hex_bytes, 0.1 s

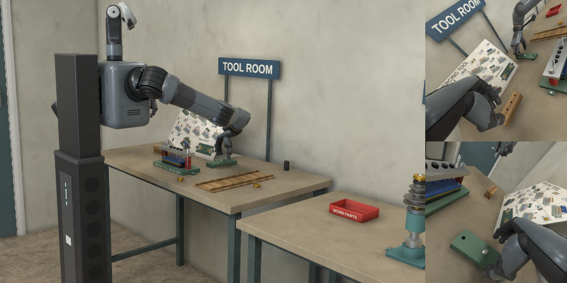R 61 537 2306, -1 100 3, -56 -3 83, 60, tips 16 9 124, 27 85 125, 6 85 125, -13 40 67. L -325 377 2484, 0 100 0, -98 0 -21, 18, tips 17 -29 124, 25 -64 125, 6 -64 125, -13 -40 67. Base. Camera 1393, 0 20 98, 100 -1 0

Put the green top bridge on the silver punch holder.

82A8078668008007F75FC800800800800800800800800800800800800800800800800800800D08800800800800800800800800800800800800800800800
